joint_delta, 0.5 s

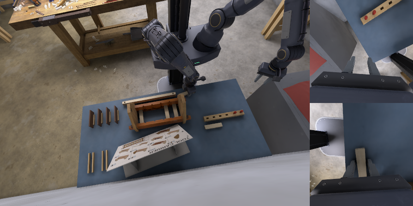R joints -16 67 10 118 -85 28 8, 319 -24 15, 0 0 -100, 99 15 0, 38. L joints 24 25 5 105 -29 47 -35, 421 359 191, 0 0 -100, -58 -82 0, 38. Torso joints 590. Base. Camera 794 -241 947, -43 -3 -90, 15 98 -10

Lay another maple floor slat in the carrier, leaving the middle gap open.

R500501501499502501498462 B500500500
